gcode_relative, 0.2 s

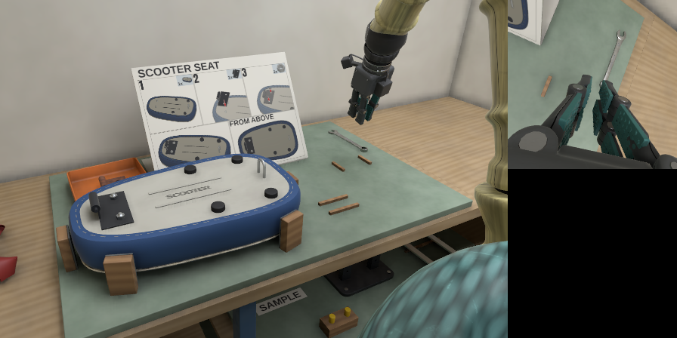R 543 -723 160, 28 -30 -91, -30 -93 21, 14. Camera 113 211 521, 57 -67 -47, -76 -65 0

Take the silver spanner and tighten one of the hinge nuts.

G91 G1 X30.0 Y-27.8 Z-16.8 A7.3 B5.3 C-2.3 S14.4
